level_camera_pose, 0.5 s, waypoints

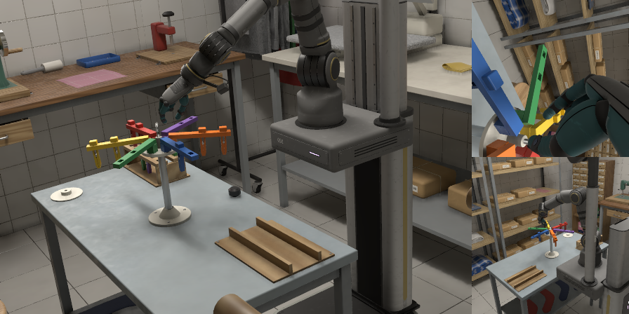R -210 473 1584, -25 87 43, -85 1 -52, 14, tips 13 20 104, 13 58 105, 6 37 58. Base. Camera 775, -3 35 94, 100 9 0
R448618646475587543415501448014t500500500i500500500m500500500 B500500500

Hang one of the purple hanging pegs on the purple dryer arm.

R428624696502595532416519449015i499501500m499500503
